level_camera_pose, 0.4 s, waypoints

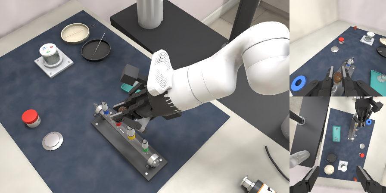R -113 259 567, 3 99 -13, -56 -9 -83, 85. L -66 490 310, -77 63 12, 16 1 99, 17. Camera 1451, -3 82 58, 100 4 0
R472565392503599487444491417085 L483623327423563512516501599017

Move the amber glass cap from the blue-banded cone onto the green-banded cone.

R472565392503599488444491417085 L492624318423562511515500599000
